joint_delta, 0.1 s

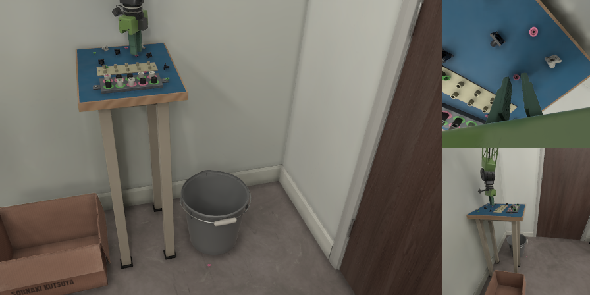R joints -2 69 74 0 37 -95, 1032 43 812, 0 0 -100, 99 12 0, 20. Torso joints 816. Camera -46 -848 1401, 73 37 -58, 47 -88 4

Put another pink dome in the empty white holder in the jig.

R499504501494492501500
